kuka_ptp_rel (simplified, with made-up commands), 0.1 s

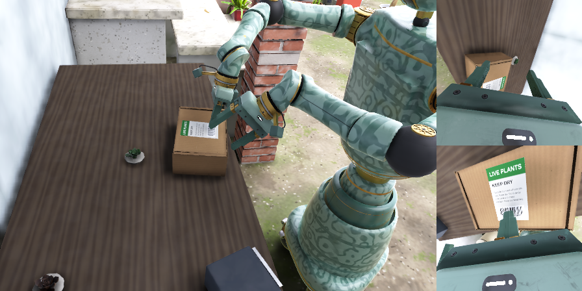R joints 105 21 -103 80 -110 72 50, 614 -60 106, 25 22 -94, -14 -95 -26, 0. L joints 105 33 -97 106 71 -78 5, 621 96 182, 71 -14 -69, 68 -15 72, 80. Torso joints 275. Base. Camera 825 758 721, -21 -74 -64, -97 21 8

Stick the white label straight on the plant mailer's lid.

R: PTP_REL {A1 1.76, A2 1.50, A3 0.40, A4 1.19, A5 0.80, A6 1.59, A7 -1.16}
R: GRIP(40.0)
L: PTP_REL {A1 -0.02, A2 -0.05, A3 0.00, A4 -0.10, A5 0.00, A6 0.03, A7 -0.05}
